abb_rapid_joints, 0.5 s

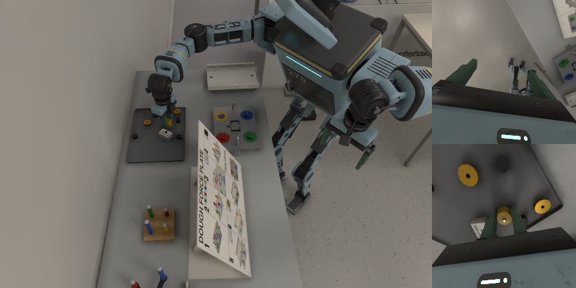R joints 114 39 -89 69 -92 87 -81, 623 -308 25, -1 1 -100, -93 -36 1, 30. L joints 11 131 33 104 130 -89 32, 435 348 288, 0 0 -100, 0 -100 0, 110. Torso joints 388. Base. Camera 1069 535 1006, -41 -48 -77, -76 66 -1
T_ROB_R: MoveAbsJ [114.1,39.0,-88.9,69.1,-91.7,87.5,-81.3], vmax, fine, tool0;
T_ROB_R: g_MoveTo 29.6;
T_ROB_L: MoveAbsJ [10.5,131.1,33.3,103.8,129.9,-89.1,32.0], vmax, fine, tool0;
T_ROB_L: g_MoveTo 110.0;
Set_torso [387.6];
Set_base [0.0,0.0,0.0];

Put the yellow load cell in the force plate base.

T_ROB_R: MoveAbsJ [116.1,39.2,-88.2,69.7,-90.9,89.9,-80.9], vmax, fine, tool0;
T_ROB_R: g_MoveTo 0.0;
T_ROB_L: MoveAbsJ [10.6,131.1,33.3,103.8,129.8,-89.1,32.1], vmax, fine, tool0;
